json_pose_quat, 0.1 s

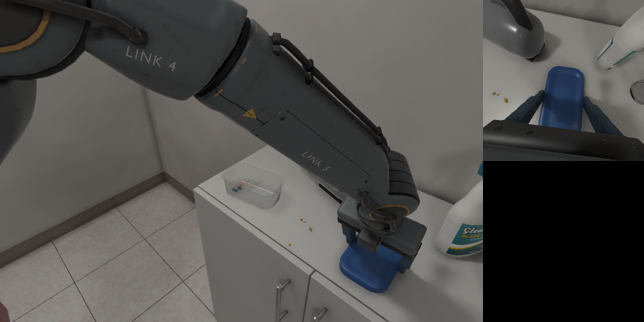R 743 -275 20, 43 4 -90, 9 -100 0, 97. Camera 289 -391 519, 54 63 -56, 74 -67 -4
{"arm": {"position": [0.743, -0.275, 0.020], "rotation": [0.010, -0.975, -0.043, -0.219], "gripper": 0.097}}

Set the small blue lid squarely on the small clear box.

{"arm": {"position": [0.740, -0.275, 0.040], "rotation": [0.009, -0.975, -0.037, -0.219], "gripper": 0.089}}
